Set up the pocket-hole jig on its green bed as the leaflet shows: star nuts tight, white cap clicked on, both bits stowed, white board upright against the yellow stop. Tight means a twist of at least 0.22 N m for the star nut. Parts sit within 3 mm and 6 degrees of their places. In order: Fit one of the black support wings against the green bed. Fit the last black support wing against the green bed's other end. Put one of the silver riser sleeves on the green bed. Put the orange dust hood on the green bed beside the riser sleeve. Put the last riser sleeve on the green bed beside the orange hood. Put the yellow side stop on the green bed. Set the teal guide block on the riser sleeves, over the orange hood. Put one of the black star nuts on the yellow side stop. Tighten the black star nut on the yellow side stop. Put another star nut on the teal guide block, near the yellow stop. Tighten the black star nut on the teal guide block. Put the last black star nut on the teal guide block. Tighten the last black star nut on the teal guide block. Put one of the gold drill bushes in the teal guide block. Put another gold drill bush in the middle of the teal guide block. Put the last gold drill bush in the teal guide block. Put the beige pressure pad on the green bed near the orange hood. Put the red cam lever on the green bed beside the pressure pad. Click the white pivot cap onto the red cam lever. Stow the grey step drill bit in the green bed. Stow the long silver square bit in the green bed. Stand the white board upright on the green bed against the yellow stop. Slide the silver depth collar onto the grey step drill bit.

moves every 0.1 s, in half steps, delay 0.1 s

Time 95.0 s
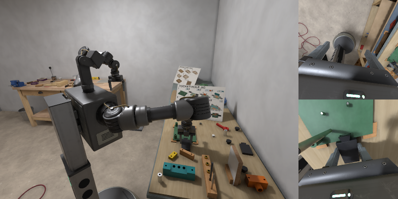C522 R555667450500600501597500477055e552573395 L430596546500600500596500473110e371520570

R504502502500500500500
R503502499
hold
hold
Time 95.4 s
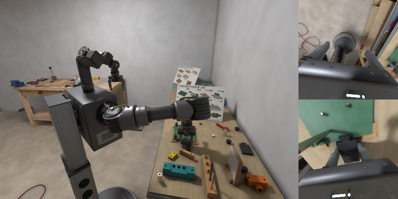C522 R555667450500600501597500477055e551573394 L430596546500600500596500473110e371520570

hold
hold
R500502500497500501500
R500504500
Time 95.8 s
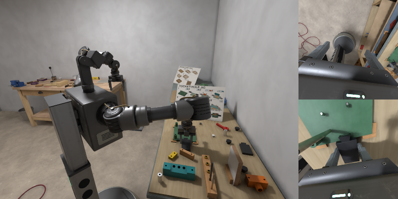C522 R555667450500600501597500477055e551573394 L430596546500600500596500473110e371520570

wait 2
R498506499
R500506500
R503506499
R501506498
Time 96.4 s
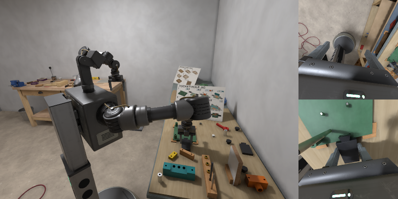C522 R555667450500600501597500477055e552573395 L430596546500600500596500473110e371520570

R499506497
hold
hold
R498504499
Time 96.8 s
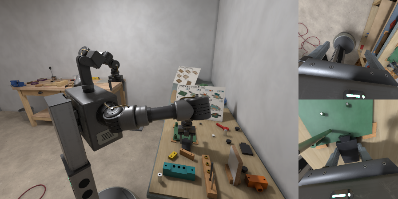C522 R555667450500600501597500477055e552573394 L430596546500600500596500473110e371520570

R497506501
hold
hold
R500504504
hold
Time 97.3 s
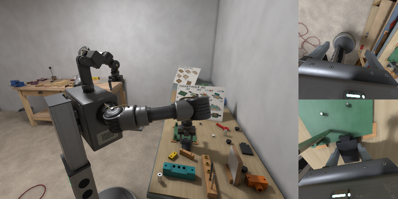C522 R555667450500600500597500477055e552573395 L430596546500600500596500473110e371520570

R503506503
R504506502
R504506500
R505506498
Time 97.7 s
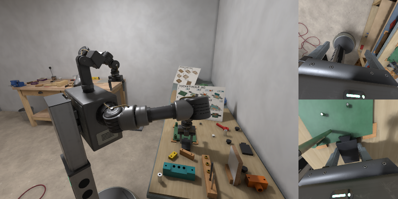C522 R555667451500600500597500477055e552573395 L430596546500600500596500473110e371520570

hold
R504504495
R502506495
R501506494
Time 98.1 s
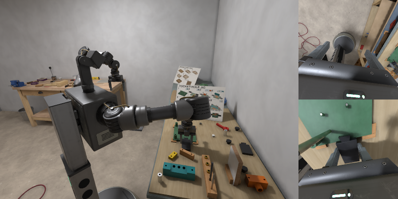C522 R555667450500600501597500477055e552573394 L430596546500600500596500473110e371520570

R498506495
R496504494
R494506495
R498504499
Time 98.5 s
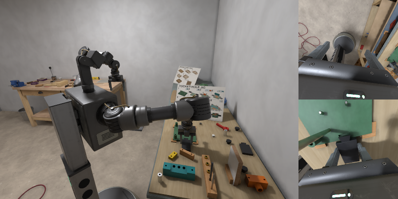C522 R555667449500600499597500477055e552573394 L430596546500600500596500473110e371520570

R501504503
R503504503
R503506503503498499500
hold
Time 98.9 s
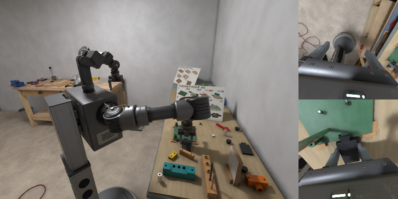C522 R555667450500600499597500477055e552573395 L430596546500600500596500473110e371520570

R502508501
R502508501503500499500
R501508498500500500500
R501506498497502501500
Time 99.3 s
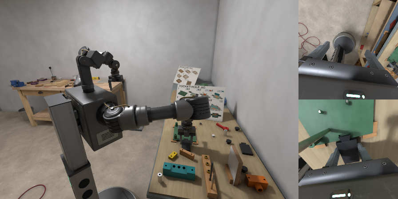C522 R555668450500600498597500478055e552573396 L430596546500600500596500473110e371520570

R501504498496502500500
R501504498496500500500
R501504498
R501504498498500499500
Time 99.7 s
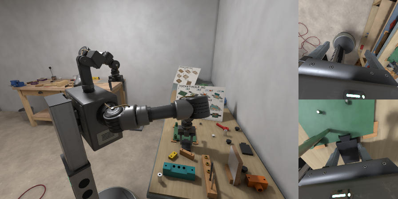C522 R555668450499600495597500477055e552573398 L430596546500600500596500473110e371520570

R501506498498500499500
hold
R501506498497500501500
R501508498
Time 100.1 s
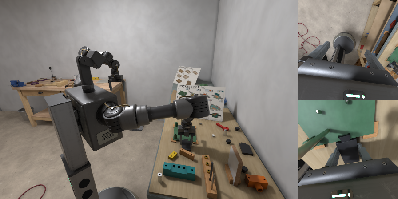C522 R555668450499600493597500477055e552574400 L430596546500600500596500473110e371520570

R500508496
R500508496500500500500
R499508497499500502500
R499508497497500501500
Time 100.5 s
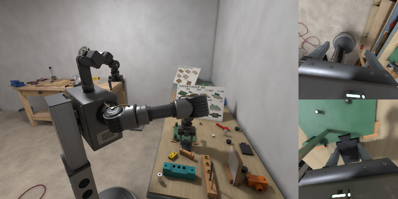C522 R555669450498600491597500477055e552574401 L430596546500600500596500473110e371520570

R499506497497500501500
R500506496497500501500
R500504496497500501500
R500506496497500501500
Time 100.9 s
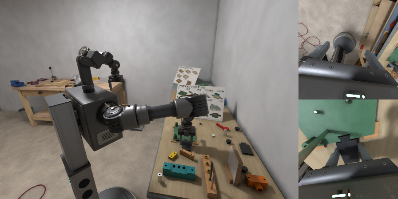C522 R555669449498599489597500477055e552574402 L430596546500600500596500473110e371520570

hold
hold
R501508498498500499500
hold
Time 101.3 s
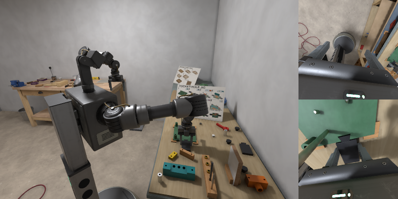C522 R555669449498599488597500477055e552574403 L430596546500600500596500473110e371520570

R502510496
R502508496
hold
R500506496500502500500
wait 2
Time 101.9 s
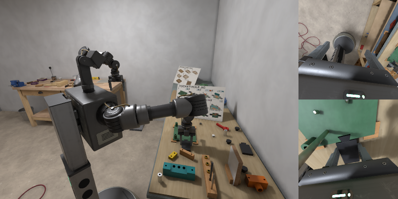C522 R555669449497599488597500477055e552574404 L430596546500600500596500473110e371520570

hold
hold
R500500500500500500500
hold
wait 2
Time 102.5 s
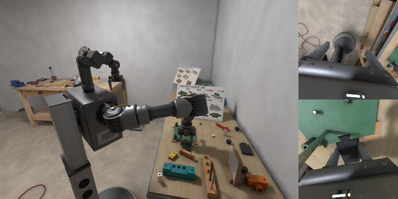C522 R555669449497599488597500477055e552574404 L430596546500600500596500473110e371520570

hold
hold
R502500501500500500515e499494508
Re499492508
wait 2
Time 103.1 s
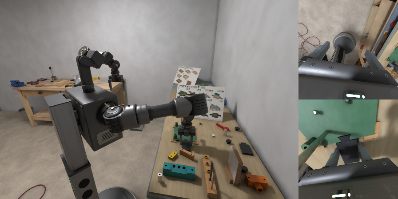C522 R555669450497599488597500477063e551573404 L430596546500600500596500473110e371520570

hold
R500500500
R500496500
R500480500
R500456500e494462499
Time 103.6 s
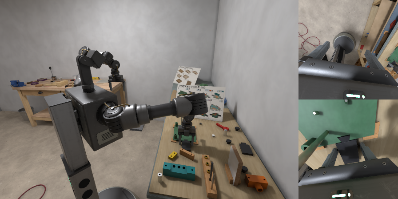C522 R555669450497599488597500477070e551572404 L430596546500600500596500473110e371520570

R499422502e488430492
R497400501500500500522e484422491
R498410499e484434491
R498444499e489458495
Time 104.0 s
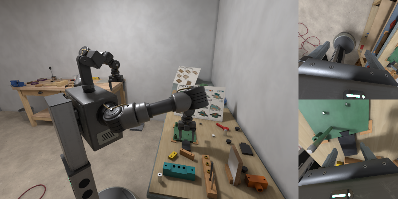C522 R555654450498599488597500477070e549560402 L430596546500600500596500473110e371520570

R501476498e493478501
hold
hold
hold
